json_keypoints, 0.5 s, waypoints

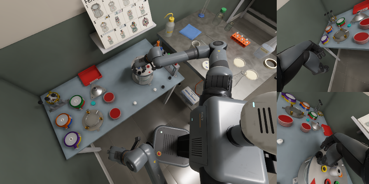R 461 -438 204, 1 0 -100, 100 10 1, 36, tips 17 20 123, 26 73 125, 6 73 125, -13 40 67. L 475 132 245, 1 1 -100, -100 -3 -1, 37, tips 17 -20 124, 26 -73 125, 6 -73 125, -13 -40 66. Base. Camera 355 91 1043, 9 -39 -92, -98 -18 -2
{"right": {"points": [460.3, -438.1, 323.7, 433.3, -441.1, 203.5, 489.4, -435.7, 203.9], "thumb": [16.6, 20.0, 123.4], "index": [25.9, 72.8, 124.5], "middle": [5.6, 72.9, 124.7], "ring": [-13.1, 40.4, 66.6]}, "left": {"points": [474.5, 130.7, 365.0, 446.9, 131.4, 244.8, 503.6, 133.1, 245.2], "thumb": [17.2, -20.0, 123.6], "index": [25.9, -73.2, 124.8], "middle": [5.6, -73.3, 125.0], "ring": [-13.1, -40.5, 66.5]}, "base": [0.0, 0.0, 0.000]}

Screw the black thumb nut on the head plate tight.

{"right": {"points": [460.2, -438.3, 305.7, 435.6, -440.8, 185.5, 487.0, -436.0, 185.9], "thumb": [16.6, 23.5, 123.4], "index": [25.9, 69.3, 124.5], "middle": [5.6, 68.9, 124.7], "ring": [-13.3, 40.3, 66.1]}, "left": {"points": [474.9, 131.0, 364.3, 446.7, 131.4, 244.2, 503.5, 133.3, 244.4], "thumb": [17.3, -20.1, 123.6], "index": [25.9, -73.3, 124.0], "middle": [5.6, -73.1, 125.0], "ring": [-13.2, -40.5, 66.6]}}
